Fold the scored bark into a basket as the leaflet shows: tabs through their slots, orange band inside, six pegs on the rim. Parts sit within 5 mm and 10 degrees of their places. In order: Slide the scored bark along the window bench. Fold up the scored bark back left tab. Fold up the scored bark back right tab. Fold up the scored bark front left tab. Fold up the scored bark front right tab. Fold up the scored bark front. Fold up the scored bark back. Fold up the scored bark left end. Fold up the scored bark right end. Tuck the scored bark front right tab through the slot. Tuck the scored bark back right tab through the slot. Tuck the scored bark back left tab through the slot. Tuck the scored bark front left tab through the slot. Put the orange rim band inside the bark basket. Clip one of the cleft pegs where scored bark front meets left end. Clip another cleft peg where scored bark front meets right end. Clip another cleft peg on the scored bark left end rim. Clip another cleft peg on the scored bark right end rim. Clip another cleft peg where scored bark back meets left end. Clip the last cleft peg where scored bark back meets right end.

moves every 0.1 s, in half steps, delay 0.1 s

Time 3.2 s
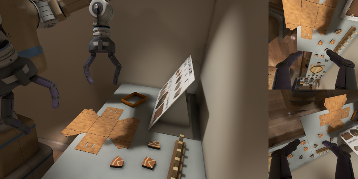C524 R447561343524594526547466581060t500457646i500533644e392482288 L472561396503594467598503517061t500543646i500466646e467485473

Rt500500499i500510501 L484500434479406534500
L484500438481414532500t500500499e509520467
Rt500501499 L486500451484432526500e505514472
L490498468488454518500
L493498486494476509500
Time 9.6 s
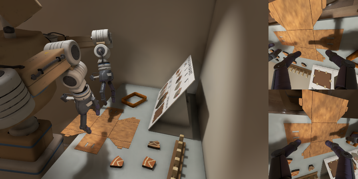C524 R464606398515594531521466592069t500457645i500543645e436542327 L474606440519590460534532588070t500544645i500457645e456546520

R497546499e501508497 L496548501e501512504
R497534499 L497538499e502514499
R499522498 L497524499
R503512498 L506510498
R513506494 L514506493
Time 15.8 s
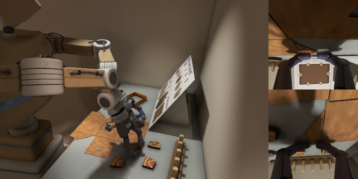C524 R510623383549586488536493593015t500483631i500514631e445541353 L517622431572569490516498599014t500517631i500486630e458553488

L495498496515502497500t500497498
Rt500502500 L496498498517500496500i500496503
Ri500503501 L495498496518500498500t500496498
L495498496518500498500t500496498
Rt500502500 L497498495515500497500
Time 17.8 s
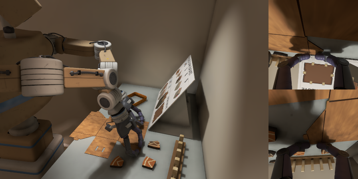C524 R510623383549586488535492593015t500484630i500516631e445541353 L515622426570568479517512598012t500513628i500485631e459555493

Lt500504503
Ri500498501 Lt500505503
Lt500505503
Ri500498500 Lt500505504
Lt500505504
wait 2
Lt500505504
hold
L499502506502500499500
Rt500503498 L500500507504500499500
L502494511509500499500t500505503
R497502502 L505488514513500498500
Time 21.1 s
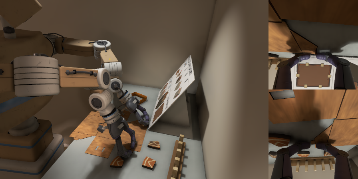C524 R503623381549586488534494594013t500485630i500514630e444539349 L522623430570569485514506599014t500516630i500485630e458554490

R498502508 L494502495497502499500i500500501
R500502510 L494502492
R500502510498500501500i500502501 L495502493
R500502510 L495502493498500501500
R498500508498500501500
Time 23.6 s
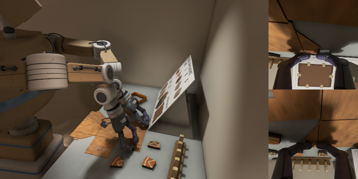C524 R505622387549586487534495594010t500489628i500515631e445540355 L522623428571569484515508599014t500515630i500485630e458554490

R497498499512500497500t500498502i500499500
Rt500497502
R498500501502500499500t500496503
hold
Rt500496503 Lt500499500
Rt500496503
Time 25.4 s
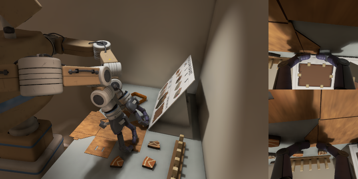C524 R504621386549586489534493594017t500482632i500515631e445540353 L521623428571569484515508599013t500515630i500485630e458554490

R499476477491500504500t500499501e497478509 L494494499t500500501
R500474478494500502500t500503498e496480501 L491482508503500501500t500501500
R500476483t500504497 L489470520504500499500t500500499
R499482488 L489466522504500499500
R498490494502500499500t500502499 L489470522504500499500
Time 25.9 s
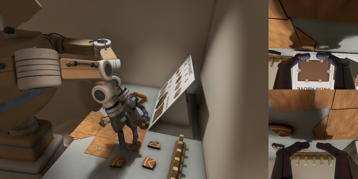C524 R505616381548587485534498594015t500484630i500515631e443535352 L520618431570570485515505599014t500515630i500485630e459551492

L491482516
L496492505
hold
hold
R483494504499498503500 L483492504502500503500
R464488510501494509500 L467486508502500506500
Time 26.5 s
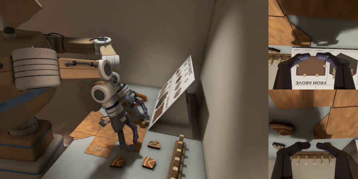C524 R505616381548587486534497594014t500485630i500515631e443535350 L519616433570570487515504599013t500515630i500485630e459549494

R434476521503490515500e490470490 L440478515502500513500e500474507
R407468527505488521500e483450490 L417470521502500520500e494446512
R387468534508484526500e476442490 L399466526503502525500e492422513
R378474538509482530500e478454489 L389472530503502529500e482410512
R374490536508482533500e488478489 L387488529503500529500e476412507
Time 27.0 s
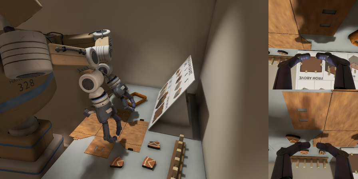C524 R482610388534594495523497597014t500485630i500515631e438522347 L498610438558580486516505599013t500515630i500485630e456533498

R378508535507482532500 L391506529505500528500e475428503
R381524535507482532500 L392522530506502530500e485460506
R386532535508484529500 L396532528503502529500e498494511
R407528530507486524500 L414530523503500525500
R429522524505490518500 L434522516502500518500
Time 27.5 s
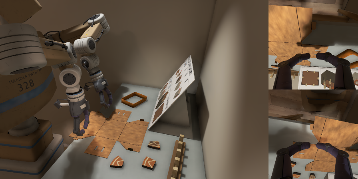C524 R450615398508600504508495600014t500485630i500515631e439525346 L470614446537592489516506599013t500515630i500485630e453524499

R459512514503494512500 L462512509502500511500
R477504506 L481504504502500506500
L491500501
hold
hold
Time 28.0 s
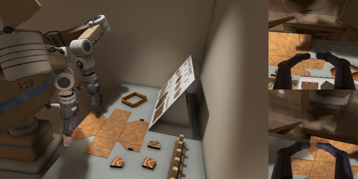C524 R442617400501600506505493600014t500485630i500515631e440527347 L462617448530595490515505599013t500515630i500485630e454524499

hold
R497504499 L497504499498500501500
R496512498 L494510499
R496518498499498503500 L493520497
R498522497 L492526498500498500500
R499520498 L494520499
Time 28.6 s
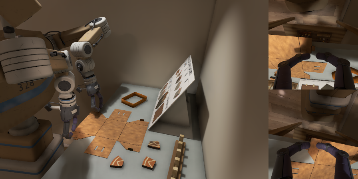C524 R442621400499600506504494600014t500485630i500515631e441529347 L462621447530595489515506599013t500515630i500485630e455527499

R497516499 L497514499
L497506499
R498502501
Ri500500501 L496500498
R498500504502500499500 L497500495
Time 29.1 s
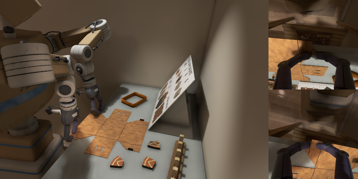C524 R442624400500600506504494600013t500485630i500514629e442532347 L461623447530595489514506599013t500515630i500486630e455530497

R500500507 L494500492i500499501
R500500507 L496500491i500498502
R500498507i500503503 L495500493t500500501
R499498506503500501500 L495500493500500500500
Ri500504503 L495500493503500501500i500497502
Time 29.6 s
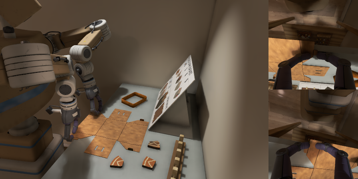C524 R442624401500600508504492600014t500483631i500513630e442532347 L461623446530595490514506599014t500517630i500486630e455530495

Ri500504503 L495500493507500500500
Rt500503499 L497498495511500498500t500497500i500497502e492488467
L497498495513500498500e487480460
Ri500505504 L497498495513500498500
Rt500503499 L495498496515500497500t500496498e485484457
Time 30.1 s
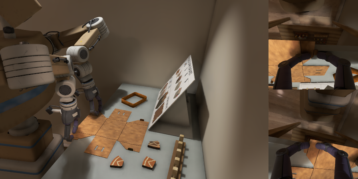C524 R442624401500600508504492600014t500483631i500513630e442532347 L461623446531595500514495599015t500518632i500486630e453526487

Rt500503499 L496496498515500497500i500496502
Rt500504498i500506503 L498498497516500499500t500495497i500496503
Ri500506503 L497498495517502496500t500495497e482496452
L497496495517502496500
Ri500506504 L495498493513500498500t500495497i500496503
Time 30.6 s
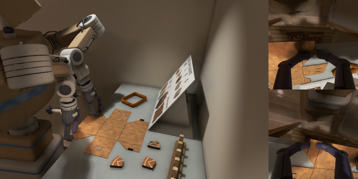C524 R442624401500600508504492600013t500484630i500514630e442532347 L461622446534593514514480597014t500517631i500486630e448524475

L494498492509500499500t500495496
L495498489502500499500t500494496
L494500487494500502500i500496502
Ri500506504 L494500487487500502500e507498517
L496500491478500503500e513494537
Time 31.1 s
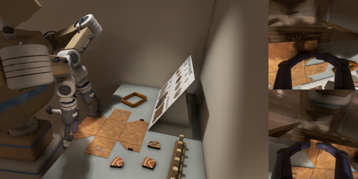C524 R442624401500600508504492600013t500484630i500514630e442532347 L460622443534593515514479597010t500512628i500485631e447524472

Rt500503499 L497500495472500505500t500501500
L496502498467500505500t500502501
R498500504 L497500499469500504500t500503502i500498500
L498500501475500503500i500499500
L498500501482500502500t500503502i500501499
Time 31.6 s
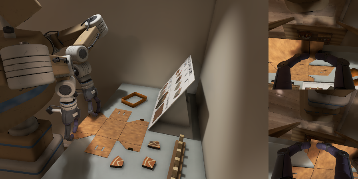C524 R442624401500600509504491600013t500486630i500516630e442532347 L460623441530595488515508599015t500513628i500482632e453525490

Rt500501499i500505505 L497500499491500501500i500503499
L497500499t500503503i500503499
Li500502499
Rt500501498i500505504 Lt500503503
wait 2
Rt500500498 Lt500503503
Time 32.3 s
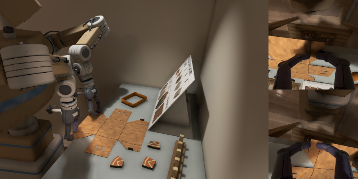C524 R442624401500600509504491600013t500485630i500515630e442532347 L460622441529594485514512598013t500514629i500485631e454525493

Lt500504503
Ri500505505
hold
Ri500505505
Rt500501499 Lt500504504
hold
L499500503t500505504
L499500506503500501500
L500496510507500500500
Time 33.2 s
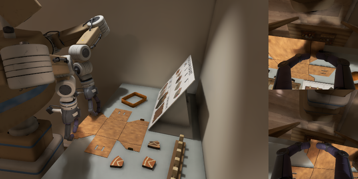C524 R442624401500600509504491600014t500485630i500515630e442532347 L460622441529594485514511598014t500515630i500485631e453525493

L500488514512500499500
R496496498497500499500 L499480520513500498500
R497490495496500501500t500501499 L499474523509500499500t500499499
R497478488494500502500 L496476522t500497497
R498468482493500500500 L494480516t500497497
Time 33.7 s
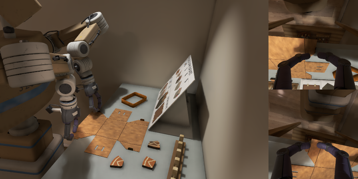C524 R442621400500600506504494600017t500485629i500519635e441530347 L460618447529595493514503599016t500518632i500485631e451520494

R496470481t500499501i500498498 L494488509499500498500t500498498
R497476485496500501500i500496496 L498494504
R499486491i500496496 Lt500499500
L498498501
hold
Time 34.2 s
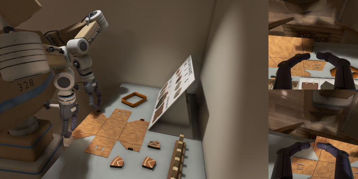C524 R442617397499600503504497600015t500484630i500515631e439526345 L460616448530595492514504599014t500515630i500485631e451519495

hold
R503502501502500499500 L494502499
R507508500 L493510497498500501500
R510518500503500498500 L492518496496502501500
R513524501504500499500 L492524496
R509524499 L493522497497500499500
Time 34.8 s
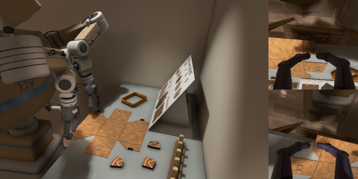C524 R444620397500600505504495600014t500484630i500515631e440530344 L459620447530595490515505599014t500515630i500485631e453523494

R504520499502500499500 L494518499
R501510502 L494510499
L497502499
R498500504 L497500499
R499500506 L496500498498500501500
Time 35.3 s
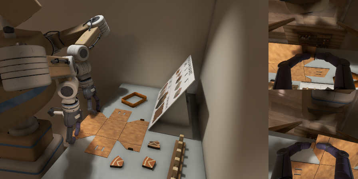C524 R446623397500600506504494600014t500485630i500515630e441532344 L458623446530595489515506599013t500515630i500485630e453525493

R498500508e501496509 L497500495
R500500510 L495498493
R500500510i500501501 L495498493i500498502
R500500507500500500500t500501501 L497498495
R500500507497500499500t500501500i500499500 L498498497497500499500i500497502
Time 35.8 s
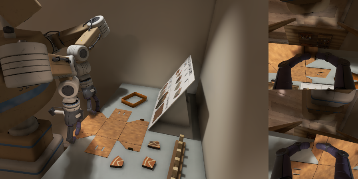C524 R446623398500600506504494600015t500483630i500514630e441531346 L457623445529595489515507599014t500517631i500486630e453525493

R500500507494500499500t500504498i500495498
R499498506490500500500
R499498506488500501500t500504498 Lt500497499
R499496506486500500500t500503499i500500501
R499494506486500500500t500502499i500502501e498482547 Lt500496498i500497502
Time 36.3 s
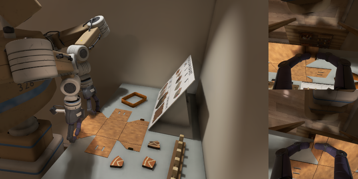C524 R446624398500600498505502600011t500482630i500510628e442530352 L457623445529595488515508599015t500517631i500486630e454525493

R498494504484500501500i500503501
R498494504484498501500t500502499i500503501e495482552
R498496504483498500500 Lt500496498
R498494504484500499500t500501499i500502501e492486552
R499494506487500499500i500502501
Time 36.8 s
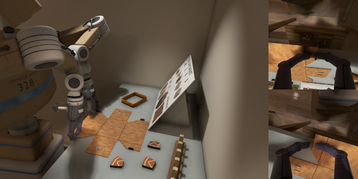C524 R446623398499598482504518598013t500482631i500511629e441525367 L457623445529595488515508599015t500517631i500485630e454525493

R500496507490500500500 Lt500495497
R500496510496500501500i500502501
R501498512503500501500
R501498512512500499500i500502501
R502500513520500498500t500505498i500499500 Li500497503
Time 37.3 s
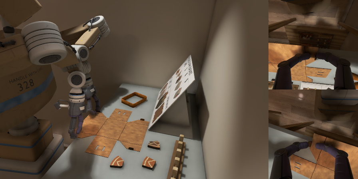C524 R447622400499598478504522597019t500478631i500513630e440525370 L457623445529595488515508599015t500516631i500485630e454525493

R501502512528500498500t500508498i500501501
R501502512533498499500t500511498 Lt500494496i500497503
R501500512533498499500t500514496
R498500511530500498500t500516494
R499502513523500499500t500517493 Lt500492496
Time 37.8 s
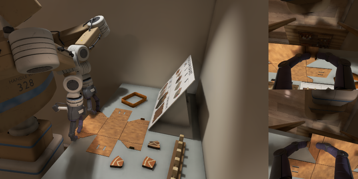C524 R447623402501600503505497600018t500479633i500513630e441527351 L457623445529595488515508599015t500517631i500486630e454525494

R497500507514498500500t500512494i500502502
Rt500511494 Lt500492495
Ri500502503 Lt500492495
R498500508500500500500t500510494i500502503 Li500496503
Ri500502504 Lt500491495
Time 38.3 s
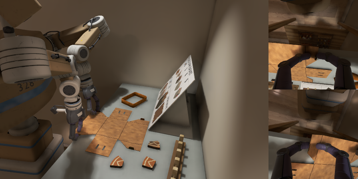C524 R447623402501599512504488599013t500485630i500514629e441529346 L457623445529595488515508599015t500517631i500485630e454525494

Lt500491494
hold
Ri500502505 Lt500491494
Ri500503505
Lt500490494
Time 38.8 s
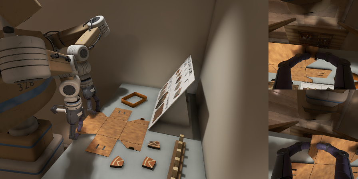C524 R447622402501599512504488599012t500485630i500514629e440529346 L457623446529595488515508599015t500517631i500485631e454525494

Rt500508496 Lt500490493
Ri500503506
hold
Ri500504506 Lt500490493
R499502506497500499500t500508496i500504506
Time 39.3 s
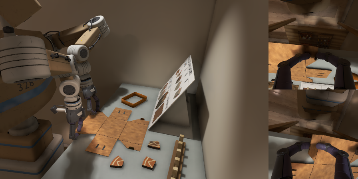C524 R447622402501599512504488599012t500485630i500514630e440528346 L458623446529595488515508599015t500516631i500485631e454525494

R497498502493500500500e500486524
R495494496488500501500i500504506e499482530 L497498492500500500500
R489486488486500500500t500507496i500504505 L497496495t500489493e496496491
R485480481488498501500t500505496 L499490498t500490493e493486497
R485478481t500503498i500501502 L503480508504500499500i500500502e493484505
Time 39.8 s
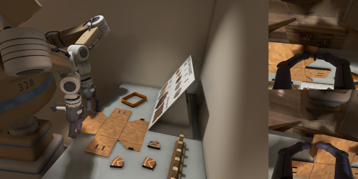C524 R446620400500600505505495600012t500489629i500517634e440525349 L457623445529595488515508599015t500514629i500482631e453525493

R485478486t500500499i500498499 L505470514506500498500i500502502
R490484492t500495503i500497496 L507468517506500498500t500501500i500503499
R495492496t500494503i500497495 L507474517506498498500t500507505i500503498
R497496499t500495503i500498497 L504484509t500508506
L499494503t500506504
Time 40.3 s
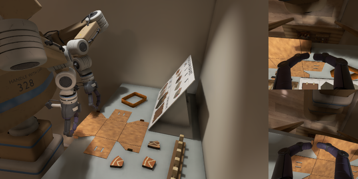C524 R444617397500600503504497600012t500488629i500516632e438521348 L459617449530595492515504599009t500509626i500483632e451519496

Li500501499
Rt500499500
Lt500506500i500495499
R497498499501502497500 L498496497498502501500t500517500i500483500
R497498499499504498500 L498494494495504503500t500519507i500476513
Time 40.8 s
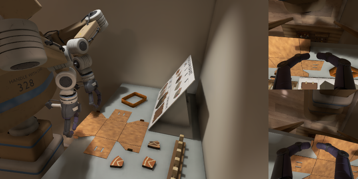C524 R444617397501600503504497600014t500485630i500515631e438521347 L459616449530595492515503599026t500522630i500479631e451519496

R498500501498506497500 L498494487489506505500t500519513i500481513
R500500500497508495500 L498492482485506506500t500514513
R499500498495508496500 L498490480483508507500i500494504
R497500499495510496500 L499488477480510509500
R497500499495510496500 L497488475480510509500t500502501
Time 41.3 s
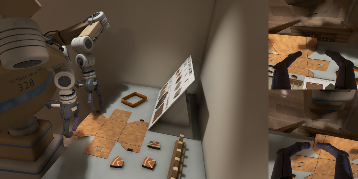C524 R444617397504600499512500599014t500485630i500515631e438521350 L459614443523595477521518596069t500543645i500458645e452522506

R499500498494510495500 L497488475478510508500t500500499
R499500498494510495500 L497490475478510508500
R499500498494510495500 L497490475480508509500
R499500498495510493500 L497490475480510509500
R499500498497510495500 L497490475480510509500
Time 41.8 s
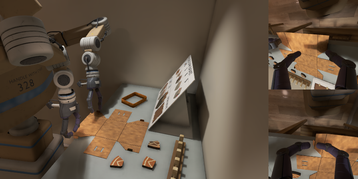C524 R444618396508599494520505598014t500485630i500515631e438520354 L459612437513590460526536589070t500543644i500457645e453527514

R497500499495510496500 L496490473480510509500
R497500499494510495500 L497488475480510509500
R499500498494512495500 L497490475480510509500e501528523
R499500498495510496500 L497492475481508508500e501522516
R498500497495508496500 L496494481485506506500
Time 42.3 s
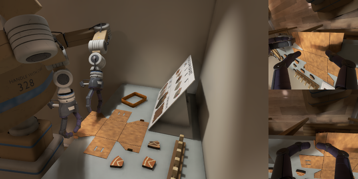C524 R445618396512599487532508595014t500485630i500515631e439520360 L458609428500581441530556577070t500543644i500457645e454536522

R499500498497508495500 L497496488489504502500
R499500498498506497500 L498498494494502502500
L498502497
R497498499 L499506498
L499508498
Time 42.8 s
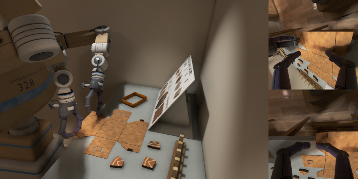C524 R445619395513598485536510593014t500485630i500515631e439520362 L458610427497578437531561573070t500543644i500457645e454538524

L497510499
L497514499
L497512499
L497508499
R499500498498500501500 Lt500501501
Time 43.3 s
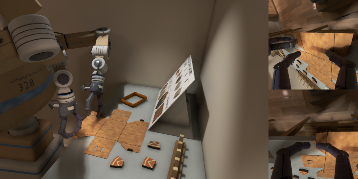C524 R445619396513598485535510593014t500485630i500515631e439520362 L458613427497578437531560573068t500542644i500457645e455541523

R499502498 L494502499
R497504499496500501500 Lt500503501
R497506499496500501500 L493502500t500504501
R498504501496500501500e500500517 L492502503t500505501
R498504501496500501500e496494519
